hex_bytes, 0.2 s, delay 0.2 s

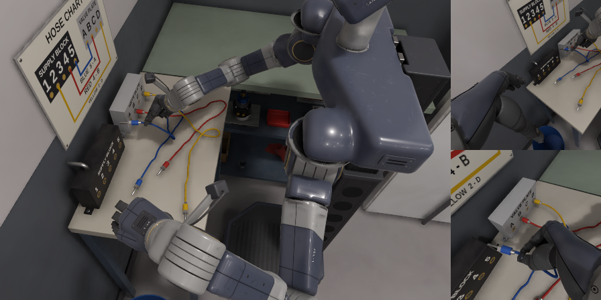R -213 783 717, -58 77 -28, -10 28 96, 0, tips 16 38 126, 16 54 126, 6 46 62, -10 43 55, -22 42 50. L -106 585 267, 1 96 28, 84 14 -52, 96, tips 15 12 123, 21 -106 124, 4 -106 125, -13 -107 122, -28 -104 102. Base. Camera 909, 4 79 61, 100 -5 0

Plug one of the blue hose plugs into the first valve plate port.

7609978498327BF92CFED800800800800800800800800800800800800800800800800800800800800800000800800800800800800800800800800800800800800800800800800
